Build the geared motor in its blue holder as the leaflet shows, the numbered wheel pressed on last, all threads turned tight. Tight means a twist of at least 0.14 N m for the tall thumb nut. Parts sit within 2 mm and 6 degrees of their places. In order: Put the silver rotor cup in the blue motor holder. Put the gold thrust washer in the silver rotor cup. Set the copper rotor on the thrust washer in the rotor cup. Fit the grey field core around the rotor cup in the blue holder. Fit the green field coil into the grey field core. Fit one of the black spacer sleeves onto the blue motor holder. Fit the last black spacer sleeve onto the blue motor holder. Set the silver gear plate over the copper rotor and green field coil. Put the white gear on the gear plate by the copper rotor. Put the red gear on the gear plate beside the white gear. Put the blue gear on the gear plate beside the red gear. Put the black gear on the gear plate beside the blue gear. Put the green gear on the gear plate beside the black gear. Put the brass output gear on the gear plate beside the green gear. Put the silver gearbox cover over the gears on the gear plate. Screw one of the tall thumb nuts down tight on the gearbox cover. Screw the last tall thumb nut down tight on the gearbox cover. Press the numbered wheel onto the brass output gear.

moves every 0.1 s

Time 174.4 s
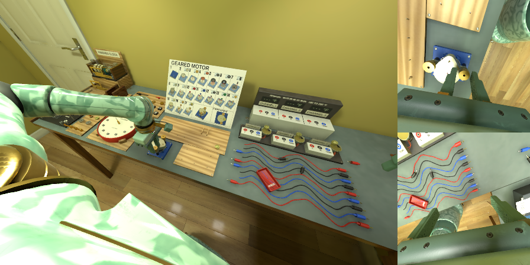C548 R632579284500600499587500451110e629539213 L452621336500600500477500403029e388542312

L500500499500443500500
L500499500500443500500
L500500500500443500500
L500500500500443500500
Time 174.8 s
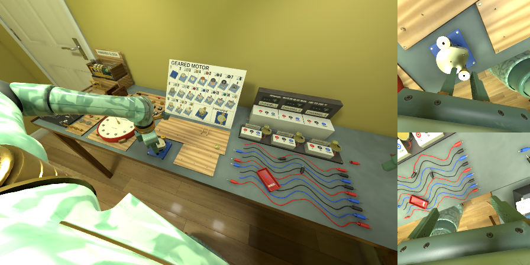C548 R632579284500600499587500451110e629538213 L452621336500600500555500417029e388541312

L500500500500442500500
L500499499500442500500
L499499499500443500500
L500499499500443500500
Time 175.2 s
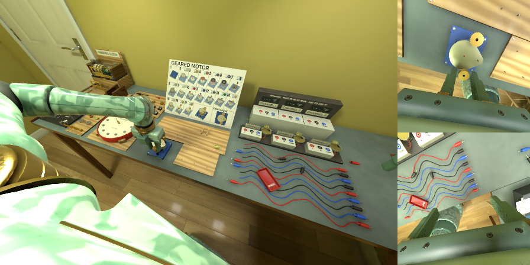C548 R632579284500600499587500451110e629538213 L452621336500600500599500484029e388541312

L500500500500442500500
L500500500500443500500e501497502
L500500500500443500500
L500499500500445500500
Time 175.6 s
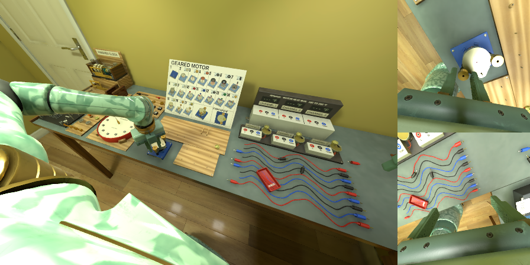C548 R632579284500600499587500451110e629538213 L452620336500600500579500561029e388541312

L499500499500459500500
L499500500500476500500
L500500500500490500500
hold
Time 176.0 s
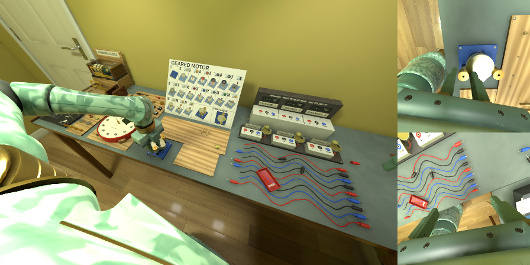C548 R632578284500600499587500451110e629538213 L452621336500600500556500583029e388541312

hold
hold
L500500499500523500471
L500500499500545500500
L500499500500557499500
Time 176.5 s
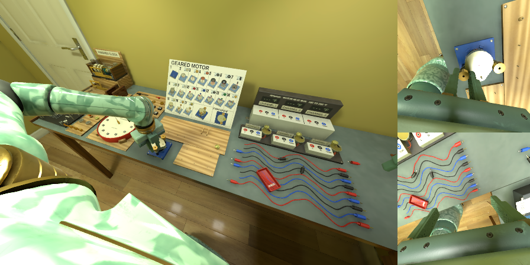C548 R632578284500600499587500451110e629538213 L452621336500600500578500562020e388541312

L500499500500557499500
L500499500500558500500
L500499500500558500500
L500499500500558500500e500498501
